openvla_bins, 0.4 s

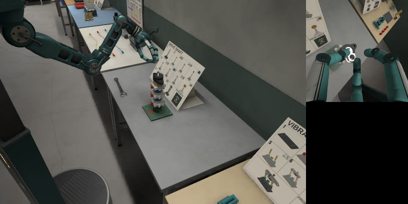R -1 -221 1102, 48 88 -5, -66 32 -68, 25, tips 0 -28 154, 24 14 153, -7 4 152. Base. Camera 839, 1 -79 -62

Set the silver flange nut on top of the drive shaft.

151 160 119 129 140 137 18 128 128 128 128 128 128 128 128 128 128 128 128
